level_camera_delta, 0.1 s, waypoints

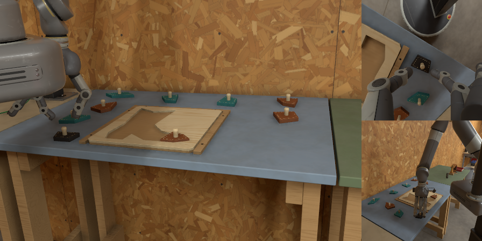R -338 286 994, -5 100 -1, -99 -5 -15, 43, tips 0 -34 175, 30 124 157, 0 32 178, -30 124 157. Base. Camera 366, -1 31 95, 100 5 0

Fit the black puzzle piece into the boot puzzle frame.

R495502501500500501499t500500500i500500500m500500500r500500500 B501500500
